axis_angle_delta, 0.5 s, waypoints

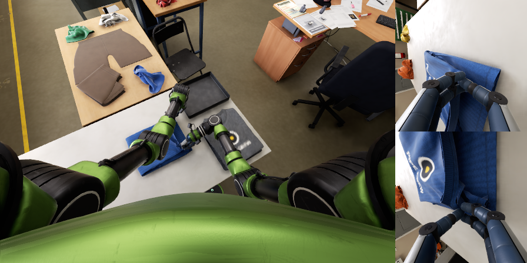R 366 71 62, -27 56 -78, 33 -71 -62, 0, tips 0 -3 145, 12 8 146, -12 5 146. L 560 174 61, -31 64 -70, 36 -60 -71, 0, tips 0 5 142, 12 -1 145, -12 4 144. Base. Head -1 66. Camera 93 -1 909, 40 -1 -92, -2 -100 0

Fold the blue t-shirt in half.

right position: 0.0 0.0 0.0; rotation: 0.77 0.54 0.35 0.2; thumb: 0.0 2.8 -2.0; index: 0.0 -2.3 -1.2; middle: 0.0 -2.4 -1.3
left position: 0.0 0.0 -0.1; rotation: 0.74 0.62 0.24 0.3; thumb: 0.0 -2.2 -1.4; index: 0.0 2.0 -1.2; middle: 0.0 1.7 -1.1
base: 0.0 0.0 0.0
